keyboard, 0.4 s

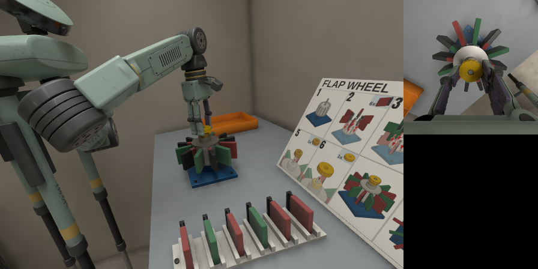R -21 183 583, 0 100 0, -62 0 -79, 45. Base. Camera 349, -5 34 94, 99 14 0

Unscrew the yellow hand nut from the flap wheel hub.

> d1 k1 q49 x9
